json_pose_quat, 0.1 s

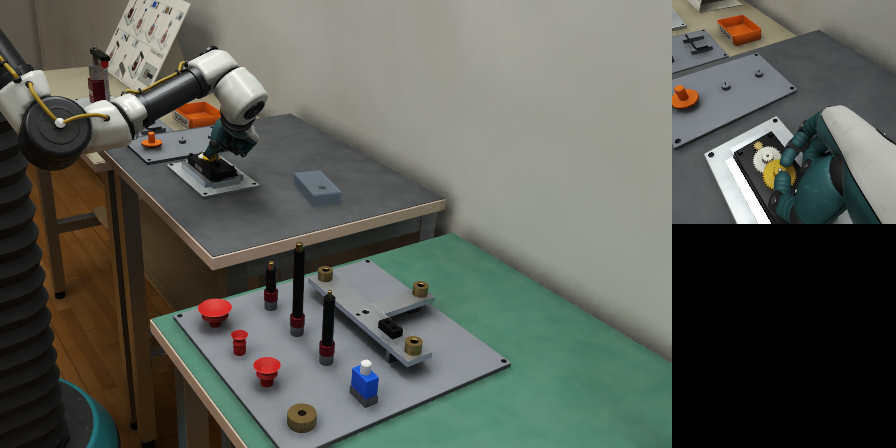R 439 -283 39, -28 44 -85, 88 47 -5, 1, tips 17 34 106, 19 54 108, 7 45 63, -10 43 56, -22 42 50. Base. Camera -303 -1439 567, 61 65 -44, 74 -67 5
{"arm": {"position": [0.439, -0.283, 0.039], "rotation": [0.243, -0.500, -0.823, -0.118], "gripper": 0.001, "thumb": [0.017, 0.034, 0.106], "index": [0.019, 0.054, 0.108], "middle": [0.007, 0.045, 0.063], "ring": [-0.010, 0.043, 0.056], "little": [-0.022, 0.042, 0.050]}, "base": [0.000, 0.000, 0.000]}

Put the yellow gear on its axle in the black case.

{"arm": {"position": [0.439, -0.283, 0.046], "gripper": 0.009, "thumb": [0.017, 0.028, 0.107], "index": [0.018, 0.061, 0.108], "middle": [0.007, 0.045, 0.064]}}
